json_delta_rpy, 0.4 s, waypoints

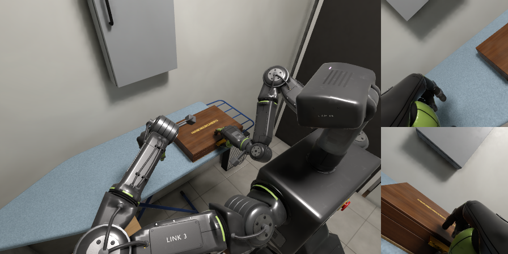R 412 -25 938, 62 1 -78, 78 1 62, 25, tips 15 19 125, 15 75 125, 7 44 74, -10 40 66, -21 39 59. L 411 276 1053, 1 0 -100, -100 -2 -1, 29, tips 15 -16 124, 15 -77 125, 6 -43 74, -10 -40 66, -21 -39 60. Base. Camera -69 456 1626, 61 -41 -67, -57 -82 -1

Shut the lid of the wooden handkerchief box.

{"right": {"position": {"x": -0.7, "y": 0.1, "z": -2.5}, "rotation": {"roll": 0.2, "pitch": -0.4, "yaw": -0.1}, "grip": 0.27, "thumb": {"thumb_x": 0.0, "thumb_y": -0.5, "thumb_z": 0.0}, "index": {"index_x": 0.2, "index_y": -0.8, "index_z": -0.5}, "middle": {"middle_x": 0.0, "middle_y": 0.0, "middle_z": 0.1}, "ring": {"ring_x": 0.0, "ring_y": 0.0, "ring_z": -0.4}, "little": {"little_x": 0.3, "little_y": 0.1, "little_z": -0.4}}, "left": {"position": {"x": 0.2, "y": 0.4, "z": -0.8}, "rotation": {"roll": 0.4, "pitch": 0.2, "yaw": 0.7}, "thumb": {"thumb_x": -0.1, "thumb_y": -0.2, "thumb_z": 0.0}, "index": {"index_x": 0.0, "index_y": 0.9, "index_z": 0.0}, "middle": {"middle_x": -0.1, "middle_y": 0.0, "middle_z": -0.6}, "ring": {"ring_x": 0.0, "ring_y": -0.1, "ring_z": 0.0}, "little": {"little_x": 0.2, "little_y": 0.1, "little_z": 0.0}}, "base": {"forward": -0.3, "left": -0.2, "turn_left": 0.0}}
